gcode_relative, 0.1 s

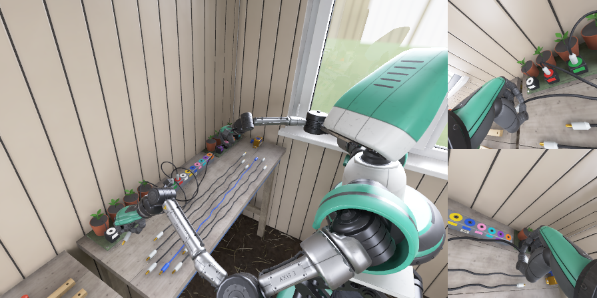R 662 -221 155, 13 -14 -98, 93 -31 17, 0, tips 18 38 108, 19 52 108, 7 46 60, -10 44 54, -22 43 50. L 674 363 87, 8 13 -99, -93 -35 -13, 0, tips 18 -39 107, 19 -53 109, 7 -46 62, -10 -44 55, -23 -42 50. Base. Camera 144 680 734, 44 -75 -50, -85 -52 3

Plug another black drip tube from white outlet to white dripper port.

T1 G91 G1 X1.6 Y10.9 Z2.0 A3.2 B-2.0 C-1.6 S0.0
T1 M100 (ring) 0.0 0.0 0.9
T2 G91 G1 X1.3 Y2.0 Z4.0 A-2.9 B-1.8 C1.6 S0.0
